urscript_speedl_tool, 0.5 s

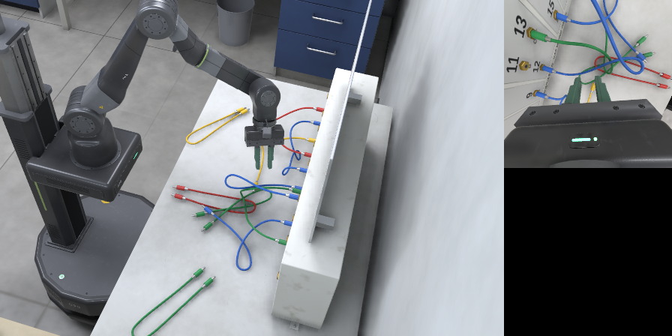R 112 1237 1067, 5 93 -37, -99 0 -14, 26. Base. Camera 2190, 5 76 65, 100 -6 0

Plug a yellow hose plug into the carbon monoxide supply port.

speedl(in_tool([-0.122, 0.018, 0.126, -0.23, 0.01, 0.54]), a=5)
rq_move(196)
set_base([0.000, 0.000, 0.000])
